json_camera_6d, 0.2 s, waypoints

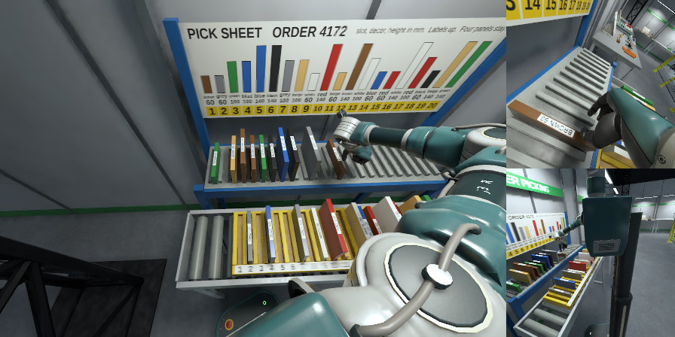R 405 -42 771, -1 47 88, 100 -2 2, 15, tips 15 26 124, 15 67 126, 6 44 74, -10 40 66, -22 39 59. Base. Head -26 52. Camera 1578, 0 -61 -79
{"arm": {"position": [0.405, -0.042, 0.771], "rotation": [-0.032, -0.883, 0.469, 0.999, -0.025, 0.022], "gripper": 0.015, "thumb": [0.015, 0.026, 0.124], "index": [0.015, 0.067, 0.126], "middle": [0.006, 0.044, 0.074], "ring": [-0.010, 0.040, 0.066], "little": [-0.022, 0.039, 0.059]}, "base": [0.000, 0.000, 0.000], "head": [-0.455, 0.909]}

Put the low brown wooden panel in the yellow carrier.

{"arm": {"position": [0.378, -0.077, 0.804], "rotation": [-0.033, -0.877, 0.479, 0.999, -0.027, 0.020], "gripper": 0.015, "thumb": [0.015, 0.026, 0.124], "index": [0.015, 0.067, 0.126], "middle": [0.006, 0.043, 0.073], "ring": [-0.010, 0.040, 0.066], "little": [-0.022, 0.039, 0.059]}, "base": [0.000, -0.001, -0.001], "head": [-0.452, 0.907]}
